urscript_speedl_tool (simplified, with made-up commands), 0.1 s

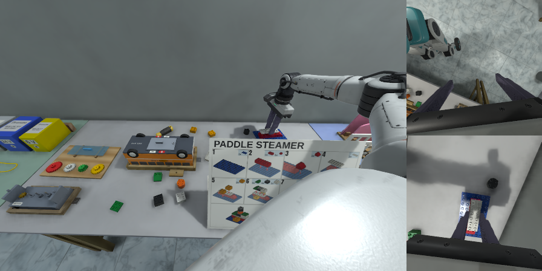R 352 482 562, 0 100 0, -13 0 99, 31. L -462 227 -165, 0 100 0, -84 0 -55, 128. Base. Head -33 43. Camera 532, 0 68 73, 100 0 0

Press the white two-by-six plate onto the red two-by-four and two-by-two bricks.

right: speedl(in_tool([0.000, 0.000, 0.000, 0.00, 0.00, 0.00]), a=5)
right: rq_move(214)
left: speedl(in_tool([0.000, 0.000, 0.000, 0.00, 0.00, 0.00]), a=5)
left: rq_move(0)
set_base([0.000, 0.000, 0.00])
set_head([0.00, 0.00])
